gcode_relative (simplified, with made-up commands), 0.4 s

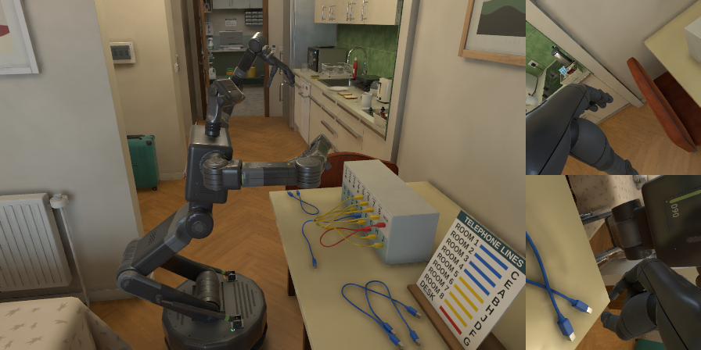R 398 45 869, -14 43 -89, -94 -33 -1, 9, tips 14 30 124, 15 65 125, 7 44 69, -9 40 61, -21 39 55. L 400 302 1265, 0 0 -100, -100 0 0, 96, tips 15 12 123, 21 -106 124, 4 -106 125, -13 -107 122, -28 -104 102. Base. Camera 50 -1405 1557, 14 91 -40, 99 -16 -2

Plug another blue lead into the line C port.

T1 G91 G1 X-0.6 Y0.0 Z2.2 A-1.4 B-0.5 C0.1 S9.9
T1 M100 (thumb) 0.9 -0.7 0.9
T1 M100 (middle) -0.9 -0.3 2.2
T1 M100 (ring) -1.0 -0.1 3.1
T1 M100 (little) -0.3 -0.1 3.0
T2 G91 G1 X0.2 Y-0.8 Z0.1
